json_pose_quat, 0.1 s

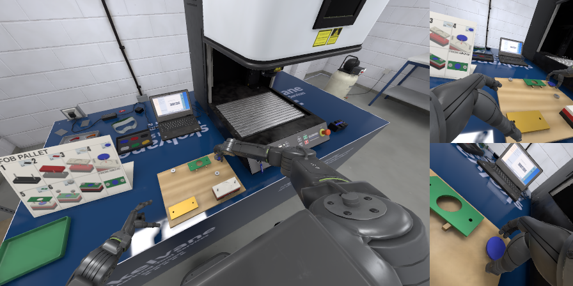R 592 -290 33, 0 0 -100, 100 0 0, 60, tips 12 3 105, 20 76 105, 5 75 105, -8 34 56, -18 33 51. L 390 102 127, 11 -78 -61, -99 -14 0, 81, tips 13 11 103, 20 -89 104, 5 -89 105, -9 -34 56, -18 -32 50. Base. Head -26 47. Camera 125 -35 723, 61 -30 -73, -44 -90 0
{"right": {"position": [0.592, -0.290, 0.033], "rotation": [0.000, -0.707, -0.707, 0.000], "gripper": 0.060, "thumb": [0.012, 0.003, 0.105], "index": [0.020, 0.076, 0.105], "middle": [0.005, 0.075, 0.105], "ring": [-0.008, 0.034, 0.056], "little": [-0.018, 0.033, 0.051]}, "left": {"position": [0.390, 0.102, 0.127], "rotation": [0.288, 0.679, -0.588, 0.332], "gripper": 0.081, "thumb": [0.013, 0.011, 0.103], "index": [0.020, -0.089, 0.104], "middle": [0.005, -0.089, 0.105], "ring": [-0.009, -0.034, 0.056], "little": [-0.018, -0.032, 0.050]}, "base": [0.000, 0.000, 0.000], "head": [-0.453, 0.821]}

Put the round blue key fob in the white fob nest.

{"right": {"position": [0.592, -0.290, 0.032], "rotation": [0.000, -0.708, -0.706, 0.000], "index": [0.020, 0.074, 0.105], "middle": [0.005, 0.074, 0.105]}, "left": {"position": [0.389, 0.102, 0.127], "thumb": [0.013, 0.010, 0.103], "little": [-0.017, -0.032, 0.051]}}
